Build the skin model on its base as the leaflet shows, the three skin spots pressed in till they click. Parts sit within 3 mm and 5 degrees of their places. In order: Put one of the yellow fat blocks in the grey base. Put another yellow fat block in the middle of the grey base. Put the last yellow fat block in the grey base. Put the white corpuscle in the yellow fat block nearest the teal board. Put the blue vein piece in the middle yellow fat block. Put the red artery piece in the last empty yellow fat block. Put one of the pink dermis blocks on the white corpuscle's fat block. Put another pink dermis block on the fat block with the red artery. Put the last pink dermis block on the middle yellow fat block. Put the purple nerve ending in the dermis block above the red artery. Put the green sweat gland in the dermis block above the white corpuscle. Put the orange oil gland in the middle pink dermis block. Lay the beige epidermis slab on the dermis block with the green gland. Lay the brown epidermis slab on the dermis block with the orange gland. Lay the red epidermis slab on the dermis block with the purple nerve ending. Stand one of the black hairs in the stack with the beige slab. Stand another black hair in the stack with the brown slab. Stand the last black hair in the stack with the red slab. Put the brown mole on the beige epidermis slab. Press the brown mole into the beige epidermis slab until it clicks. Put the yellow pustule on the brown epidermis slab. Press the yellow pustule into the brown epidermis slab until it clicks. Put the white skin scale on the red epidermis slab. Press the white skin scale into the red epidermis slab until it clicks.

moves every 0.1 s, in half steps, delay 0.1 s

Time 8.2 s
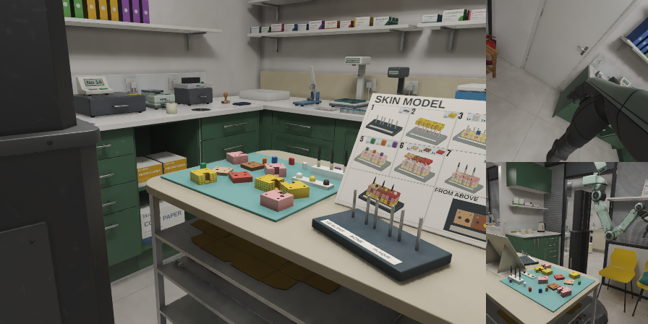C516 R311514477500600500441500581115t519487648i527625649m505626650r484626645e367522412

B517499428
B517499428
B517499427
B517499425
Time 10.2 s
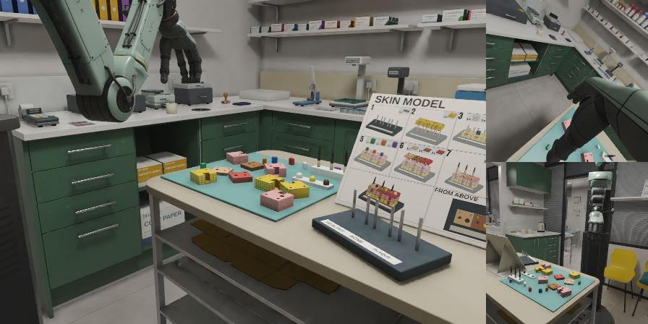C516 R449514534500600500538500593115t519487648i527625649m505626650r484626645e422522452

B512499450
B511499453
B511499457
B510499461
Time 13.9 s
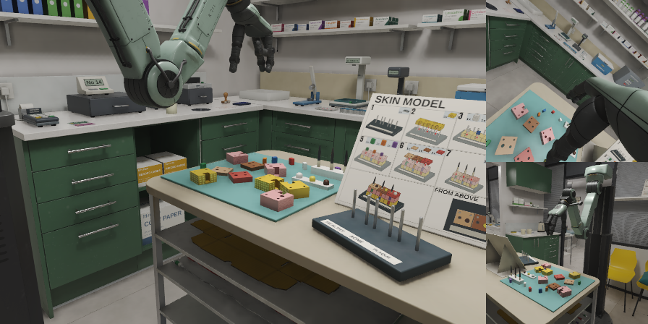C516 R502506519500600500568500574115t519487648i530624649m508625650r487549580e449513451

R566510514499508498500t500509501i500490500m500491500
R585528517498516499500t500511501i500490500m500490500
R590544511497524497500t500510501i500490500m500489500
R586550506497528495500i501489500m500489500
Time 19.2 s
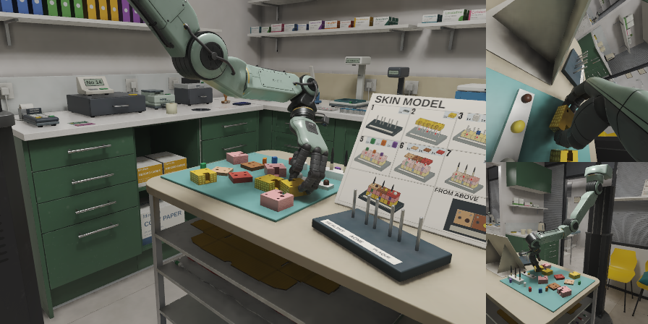C516 R533575474468594488534500406051t520520649i531590650m508590650r487548576e471500457

R511458472500470500500r500500497
R512466466500466500500r500500497
R512470466500464500500t501520497r500501497
R512474468498462499500
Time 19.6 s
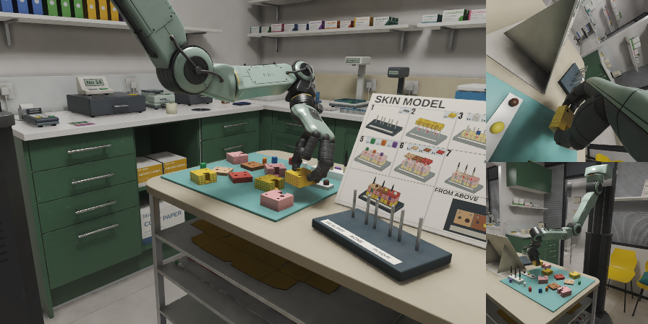C516 R536568468471594482554501416051t520520649i531589650m509590650r487549572e465506452

R512478468498464499500r500501497
R512480466500464500500
R512480466500464500500m499490498r500501497
R512480466498464501500
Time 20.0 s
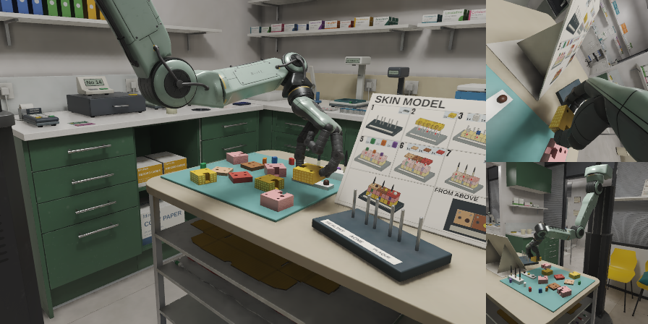C516 R539562460477594475575500434051t520520649i531589650m509589650r487550569e456513444

R512482466499464498500
R512484466499464498500r500501499
R512484466500464500500
R512484466500464500500
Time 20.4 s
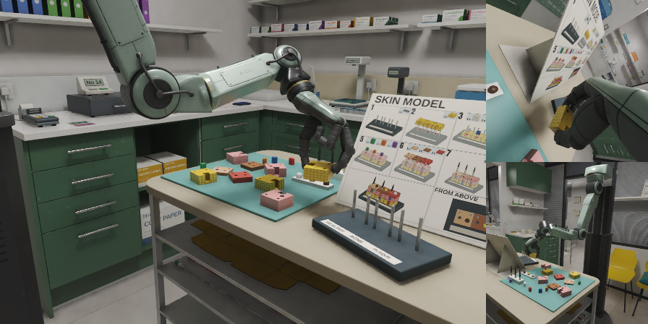C516 R542558451487594468592500461051t520520649i530589650m508589650r487551567e447518435

R512486466499464498500
R512488466499464498500
R512488466500464500500
R511488464500464500500
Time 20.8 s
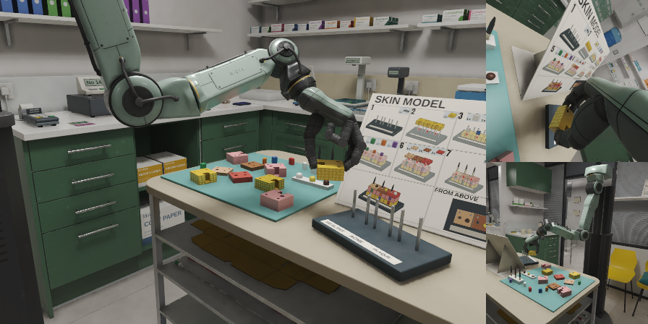C516 R545555443496594466599500489051t520520649i530589650m508589650r487551567e441520428

R511488464500464500500
R511492464500464500500
R514492465499464498500
R512496466499464498500
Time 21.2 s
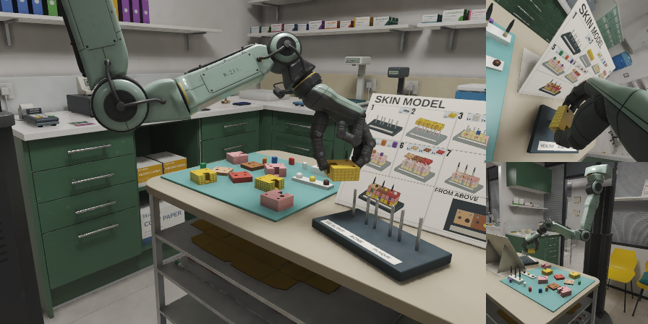C516 R549553436506594466598500517051t520520649i530589650m508589650r487551567e437521423

R511498464500466500500
R510502466500468500500
R509508473500472500500
R507518481500480500500
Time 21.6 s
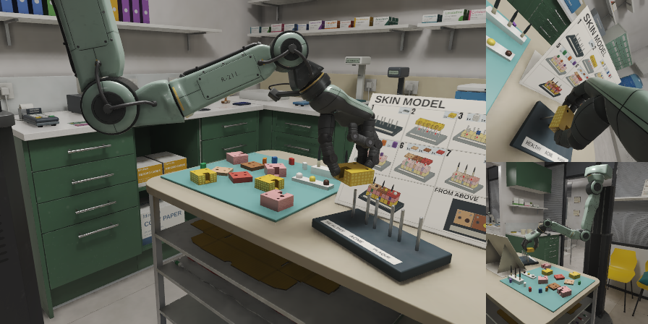C516 R552554428514594469591500541051t520520649i530589650m508589650r487551567e435522420

R503524489500490500500
hold
R498504501
R500500500
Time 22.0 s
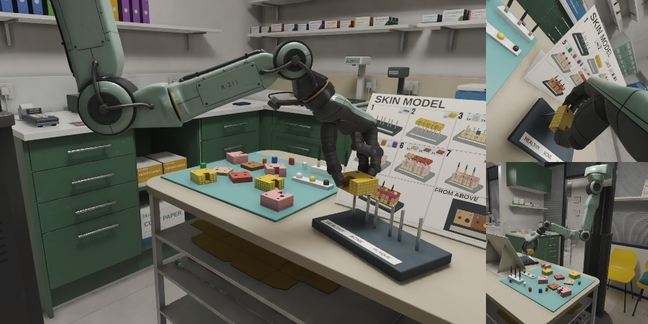C516 R552557427516594469589500545051t520520649i530589650m508589650r487551567e435522420

hold
hold
hold
R498504501498498499500
R499512502497498497500
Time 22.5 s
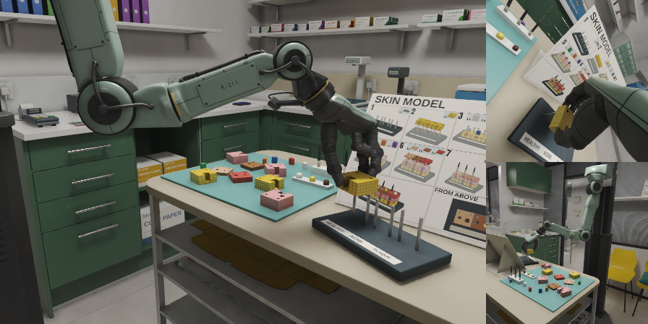C516 R552557427516594469589500545051t520520649i530589650m508589650r487551567e435522420

R499514502498498499500
R500514500
R500524500
R500536500
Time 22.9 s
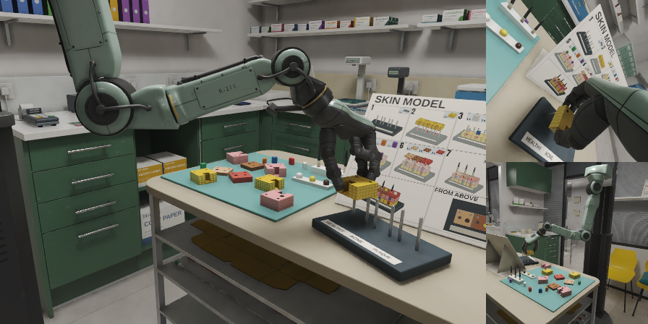C516 R552561427517593468589500547051t520520649i530589650m508589650r487551567e433522420

R500540500
R498540501
R498538501t500520497i500490499m500489497
R500536500
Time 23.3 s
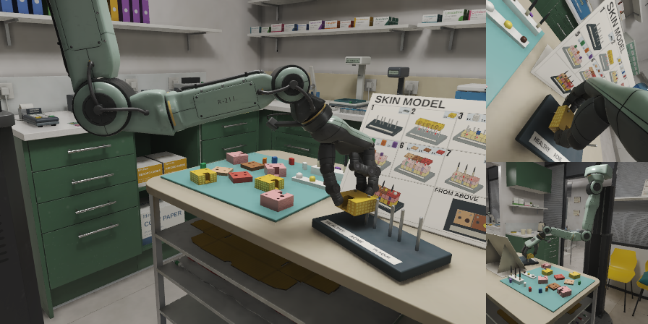C516 R552570427517593468589500546051t520520649i530589650m508589650r487551567e432522420

R500528500
R500518500
R498508501
hold
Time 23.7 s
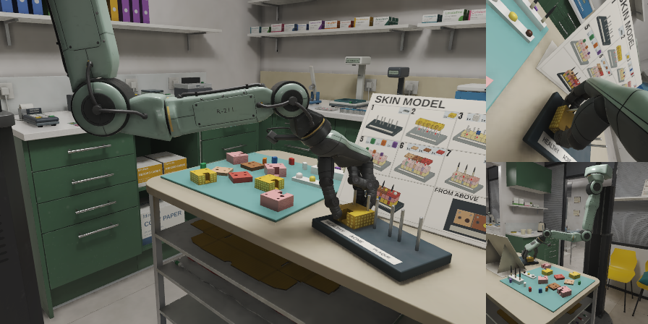C516 R552575427517593468589500546051t519519649i531589650m508589650r487551567e432522420

hold
Rt500516498i499493499m500492498
Rt500505500i500498500m500497500
Rt500499500i500501500m500501500
hold
Ri500501500m500501500
Rt500499500i500501500m500501500
Rt500497500i500503500m500503500
Rt500494500i500509500m500508500r500499504
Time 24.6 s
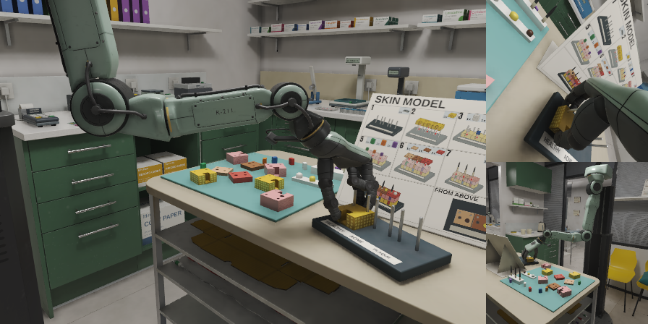C516 R552575427517593468589500547055t519517649i531591650m509591650r487551567e432522420

Rt500492500i500511500m500510500r500497507
Rm500508500r500498509
Rt501498500r500498507
Rr500500505
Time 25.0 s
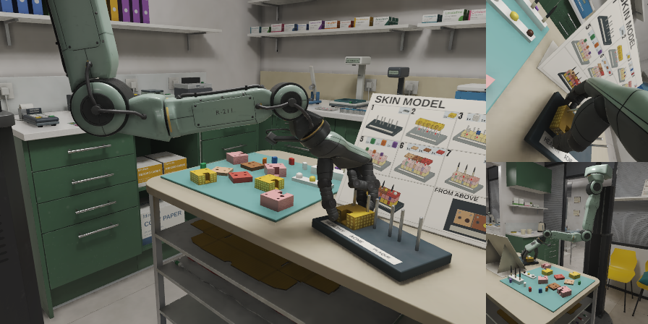C516 R552575427517593468589500547072t519510649i531601650m509601650r487549574e432522420

R500496500r500500503
R499482502500498500500r500500502
R495466505500494500500
R486464518500484500500r500500501
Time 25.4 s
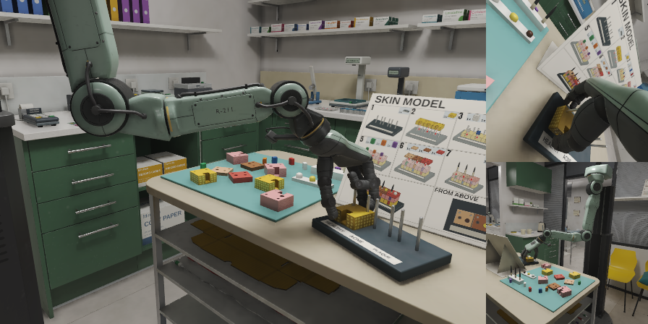C516 R552574427517593468588500547073t520510649i531602650m509602650r487548579e432522420

R477470531500472500500
R472478536500466500500
R470486537501464502500
R470490537502464501500
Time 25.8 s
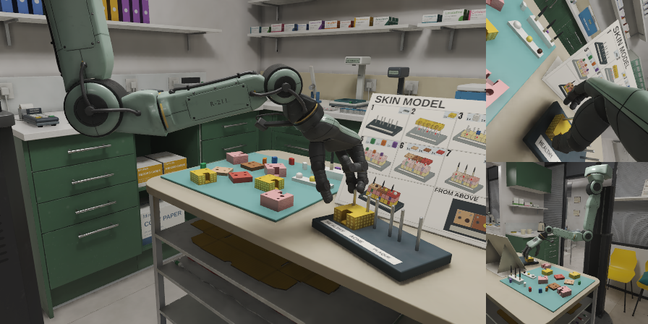C516 R547566434524593472576500565073t520510649i531602650m509602650r487548580e428523419

R470492537502464501500
R470496537501464502500
R470496537501464502500
R470496537502464501500
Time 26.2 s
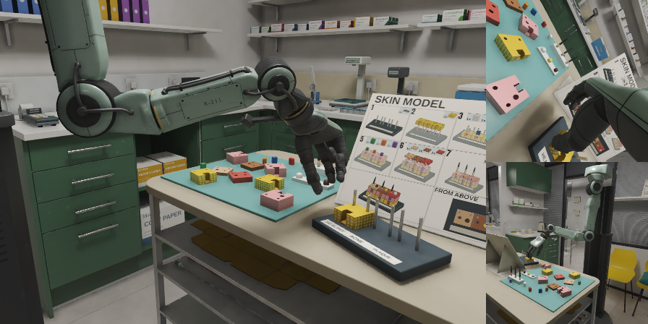C516 R540565443531593480555500584073t520510649i531602650m509602650r487548580e426523419

R472498536502464501500
R472500536501464502500
R472500536501464502500
R472500536501464502500
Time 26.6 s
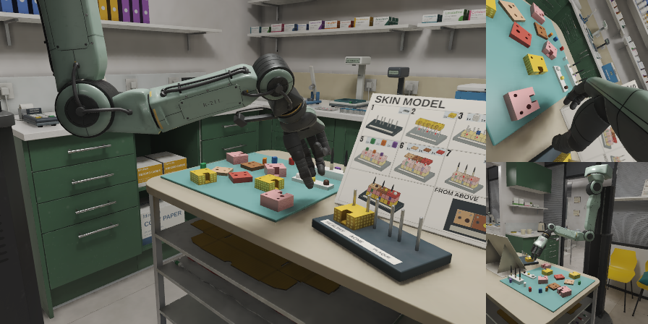C516 R534564452535593489529500596073t520510649i531602650m509602650r487548580e426523419

R472500536501464502500
R473502538501464502500
R473504538501464502500
R472504536501466502500
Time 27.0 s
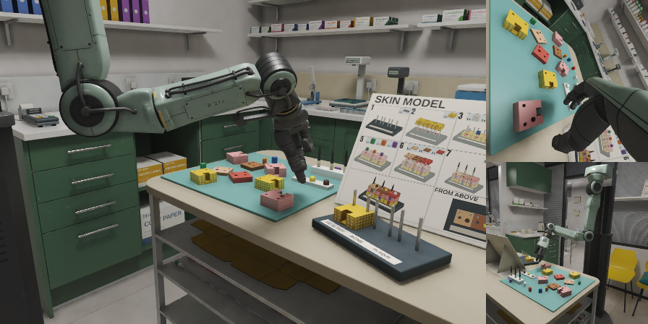C516 R529564459536593498505500600073t520510649i531602650m509602650r487548580e427523419

R472502536501466502500
R472504536501464502500
R474506536501464502500
R475508538501464502500
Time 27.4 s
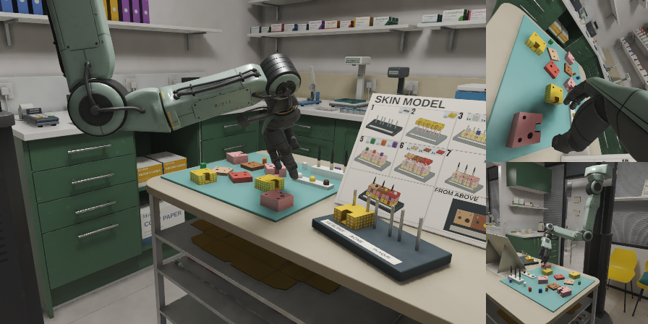C516 R522565469534594508475501597073t520510649i531602650m509602650r487548580e432522421

R475508538501464502500
R472510536501464502500
R474514536501466502500
R478518533501468502500
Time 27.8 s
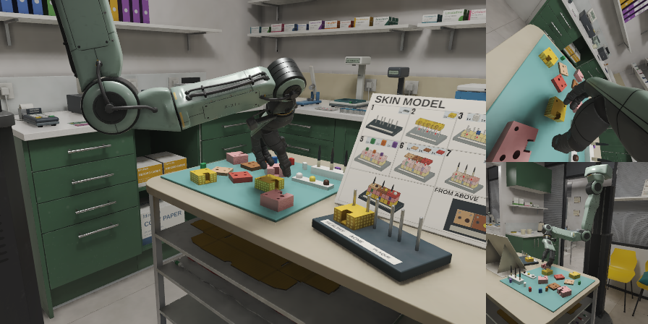C516 R516567478530594517449500586073t520510649i531602650m509602650r487548580e436521423

R481520528501472502500
R487524520500482500500
R490526511500490500500
R497516503
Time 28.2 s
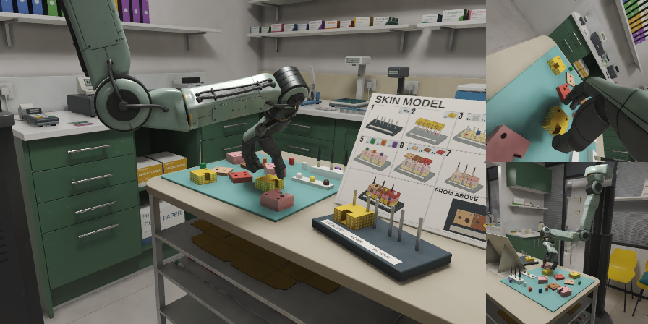C516 R512573483526594522434501575073t520510649i531602650m509602650r487548580e439521425

R500504500
hold
hold
R501512502t500501500i499499500m500498500
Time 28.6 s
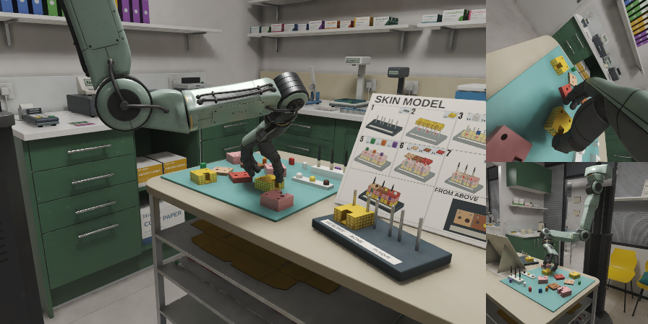C516 R511574484526594523434500575073t520510649i531602650m509602650r487548580e439521425

R501524502500502500500t500505500i499496500m500495500
R500524500
R500518500i500496500m500495500
R500508500t500504500i500496500m500494500
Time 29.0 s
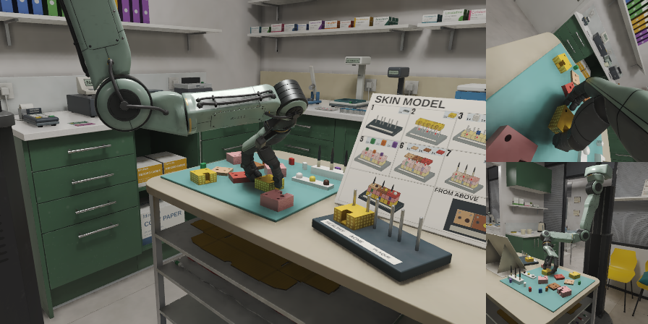C516 R512579484526594522434500575064t520514649i530598650m509597650r487548580e439521425

Rt500504500i500495500m500494500
Ri500495500m500494500
Rt500504500i500495500m500499500
Rt499504500i500494500
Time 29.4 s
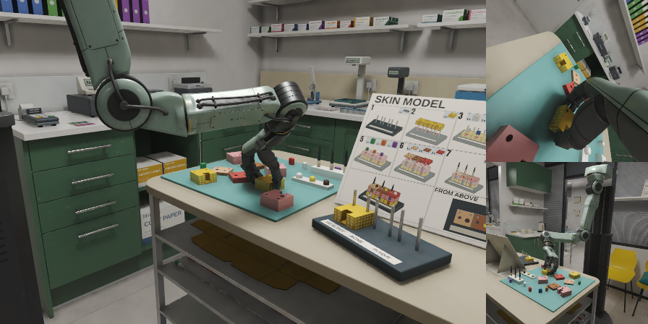C516 R512579484526594522434500575055t520518649i530593650m509591650r487548580e439521425

Rt499499500i500494500
Rt500501500i500499500m500498500
R500498500t501508499i500497499m499495499r500500499
R503482495500502500500t502517498i500494499m499492498r500500496
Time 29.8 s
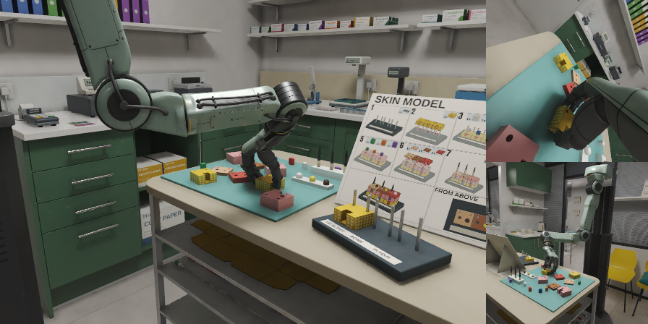C516 R512579484526594522434500575054t519517649i531590650m509591650r487548580e439521425

R508466490500508500500t502521496i499491498m499490497
R517460477500518500500t501519497r500500496
R523462463500528500500t501520496i499489498m500489497r500500497
R527466455500534500500r500500497
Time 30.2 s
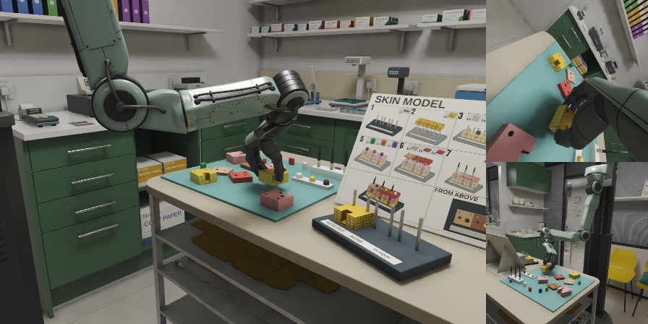C516 R514572480528594520442500582051t520520649i530590650m508590650r487549575e438521424

R531472454500536500500r500500497
R533476454500536500500t501520497r500501497
R531478454500536500500
R531478454499536498500r500501497
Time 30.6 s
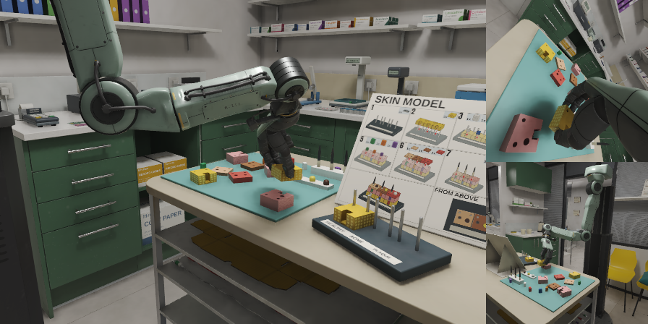C516 R522565468532594511470499595051t520520649i531590650m508590650r487549571e434522421

R531480454498536499500
R531480454498536501500
R531482454500536500500r500501498
R532484456499534498500
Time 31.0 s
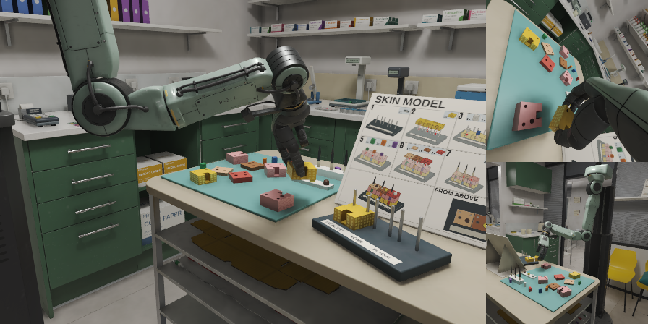C516 R530561457533594501498499600051t520520649i531590650m508590650r487550569e432522419

R531484454499534498500
R531484454500536500500
R531484454498536501500
R534486456498536499500
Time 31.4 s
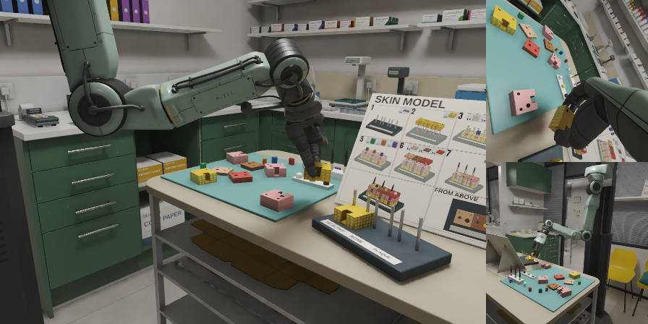C516 R537557447532594492525500597051t520520649i531590650m508590650r487551568e432522419

R534486456499536498500
R531488454499534498500
R531488454498534499500
R533490454498536499500
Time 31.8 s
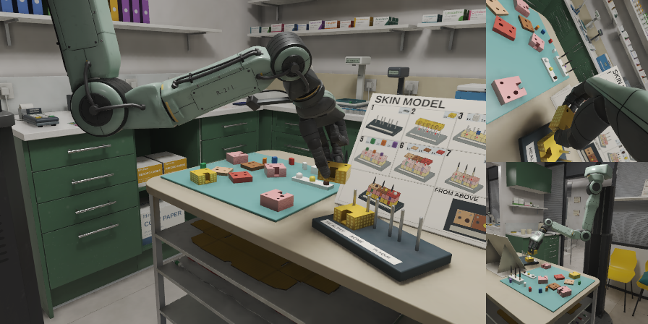C516 R543555437530594485547500588051t520520649i531590650m508590650r487551568e433522418

R533490454500536500500
R534492456500536500500
R534492456498536499500
R531496454498534499500
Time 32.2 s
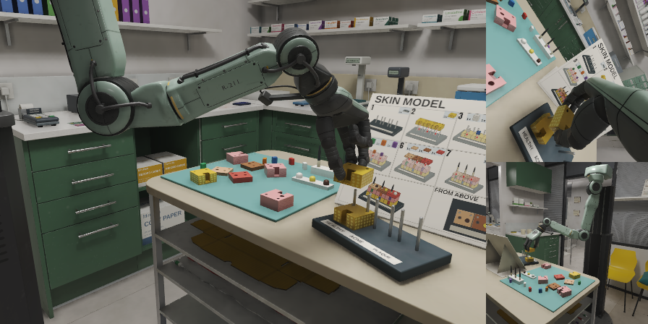C516 R551553425523594476572500569051t520520649i531590650m508590650r487551568e437521418

R531498454499534498500
R530502459499532498500
R526510466498528501500
R519518476498518501500
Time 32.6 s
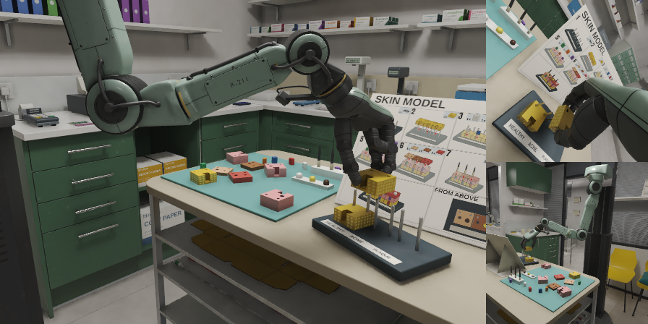C516 R558554416516594471587500549051t520520649i531590650m508590650r487551568e441521417

R509522487498510499500
R501514496
R498504501
hold
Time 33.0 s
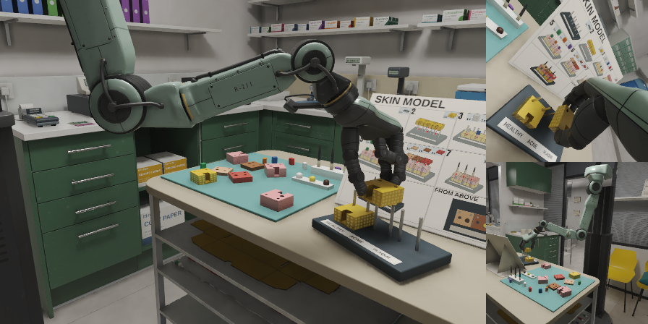C516 R559557414516594469589500545051t520520649i531590650m508590650r487551568e441521417

hold
R500506500498500501500
R500512500496500501500
R500514500
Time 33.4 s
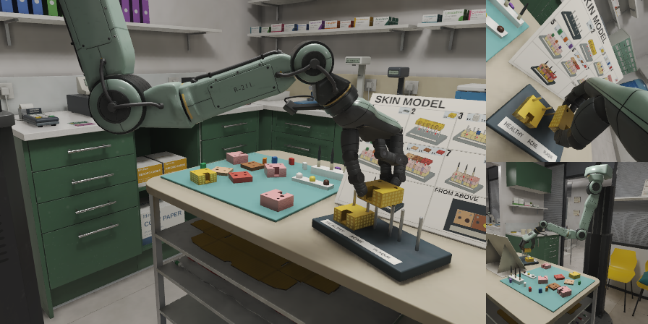C516 R559558414515594468589501545051t520520649i531590650m508590650r487551568e441521418

R500516500
R500524500
R500534500
R500540500
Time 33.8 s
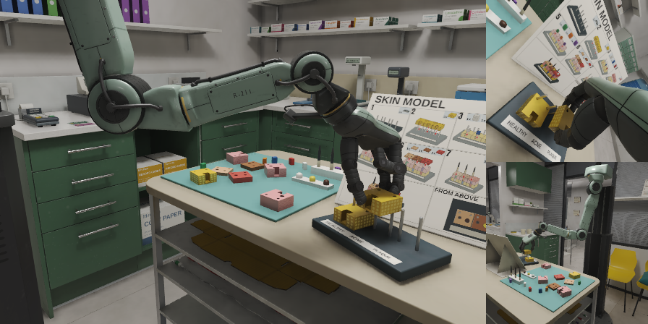C516 R559564414515593468589501545051t520520649i531590650m508590650r487551568e441521418

R500540500499500498500
R498538501
R498536501
R500528500
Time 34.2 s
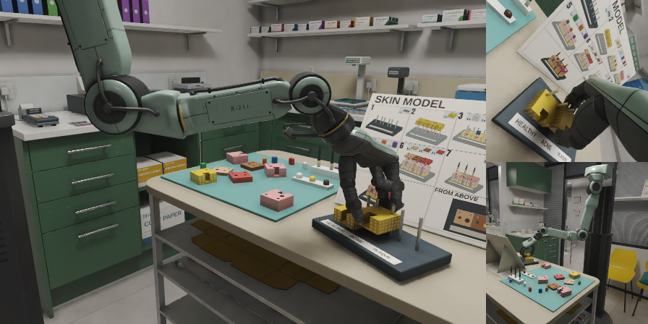C516 R559573414516593468589501545051t520520649i531589650m508590650r487551568e439521418

R500518500
R500508500
hold
hold
Rt500510499i499495499m500495499
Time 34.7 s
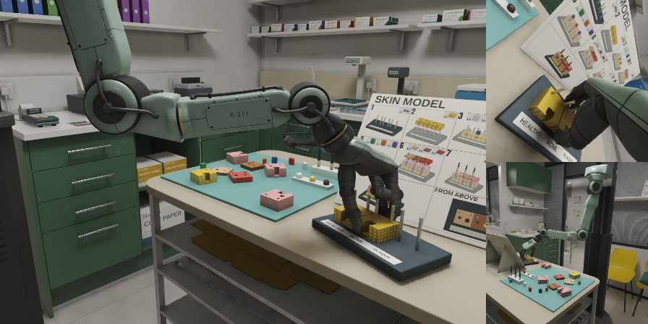C516 R559575414516593467589501545054t520518649i531591650m508591650r487551568e439521418

Rt501500500i500500501m500499500
Rt500499500i500501500m500501500
hold
Rt500499500i500501500m500501500
Ri500501500m500501500
Rt500496500i500506500m500506500r500500501
Rt500493500i500508500m500509500r500498506
Rt500493500i500510500m500510500r500499506
Ri500506500m500506500r500499507
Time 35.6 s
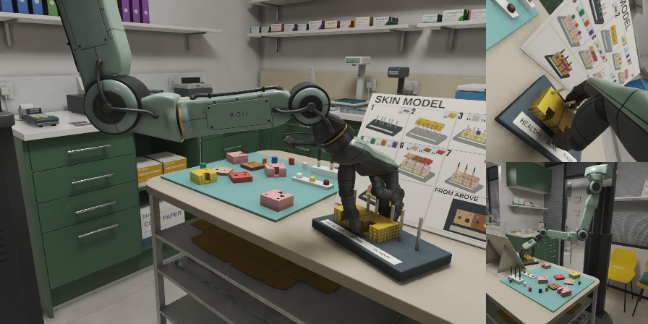C516 R559575414516593468589501545066t520513649i531598650m508598650r487549571e439521418

Rr500499507
hold
R500490500
R498470501t499500500
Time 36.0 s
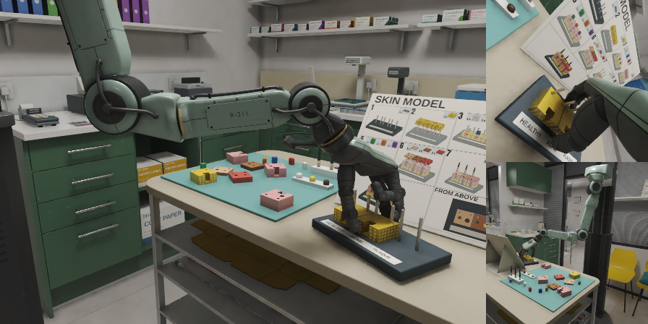C516 R559574414516593468589501545073t520510649i531602650m508602650r487548579e439521418

R491448506501496502500r500500501
R482428517502490501500
R467426532505482503500
R450440546505474505500
